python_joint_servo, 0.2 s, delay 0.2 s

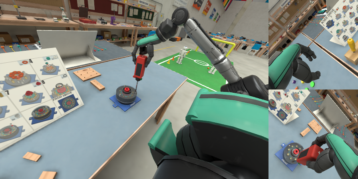R joints 114 107 -71 115 102 -82 -4, 389 -452 1059, 0 -1 -100, 97 23 0, 35, tips 14 20 124, 23 70 125, 5 70 125, -10 43 55, -22 42 51. L joints 107 112 -58 115 115 -78 -10, 372 433 1120, 17 -6 -98, -92 34 -18, 40, tips 15 -19 125, 23 -75 126, 6 -74 125, -10 -41 66, -21 -39 60. Torso joints 183. Base. Head -50 31. Camera 146 -69 1241, 43 -66 -61, -76 -64 16
right.servo_j([1.981, 1.874, -1.242, 2.002, 1.787, -1.433, -0.067])
right.gripper.move(0.035)
right.move_thumb(0.014, 0.020, 0.124)
right.move_index(0.023, 0.070, 0.125)
right.move_middle(0.005, 0.070, 0.125)
right.move_ring(-0.010, 0.043, 0.055)
right.move_little(-0.022, 0.042, 0.051)
left.servo_j([1.868, 1.956, -1.007, 2.014, 2.011, -1.355, -0.181])
left.gripper.move(0.040)
left.move_thumb(0.015, -0.019, 0.125)
left.move_index(0.023, -0.075, 0.126)
left.move_middle(0.006, -0.074, 0.125)
left.move_ring(-0.010, -0.041, 0.066)
left.move_little(-0.021, -0.039, 0.060)
torso.move(0.183)
base.move(0.000, 0.000, 0.000)
head.move(-0.881, 0.533)

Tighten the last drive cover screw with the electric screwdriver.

right.servo_j([1.977, 1.879, -1.251, 2.004, 1.786, -1.426, -0.070])
right.gripper.move(0.020)
right.move_thumb(0.020, 0.061, 0.109)
right.move_index(0.021, 0.049, 0.118)
right.move_middle(0.005, 0.051, 0.117)
left.servo_j([1.867, 1.952, -1.005, 2.014, 2.009, -1.356, -0.178])
left.move_middle(0.005, -0.074, 0.125)
head.move(-0.879, 0.533)
